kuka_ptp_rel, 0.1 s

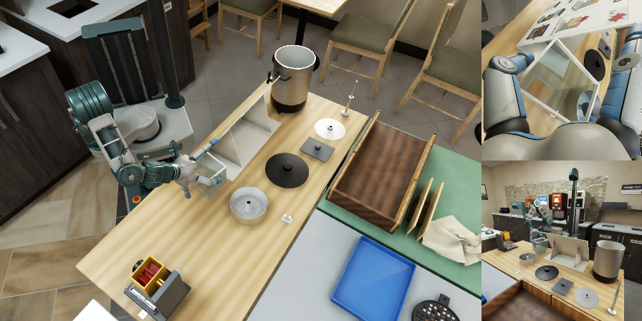R joints 58 -75 31 125 -55 23 13, 330 183 904, -35 68 -64, 89 45 0, 133, tips 0 -75 158, 124 0 138, 0 77 158, -124 0 138. Torso joints 571. Base. Camera 1052 59 1862, -58 22 -78, 34 94 1

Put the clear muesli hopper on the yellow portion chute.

GRIP(124.0)
SET_thumb({thumb_x 0.0, thumb_y 1.8, thumb_z 0.0})
SET_middle({middle_x 0.0, middle_y 1.2, middle_z -0.1})
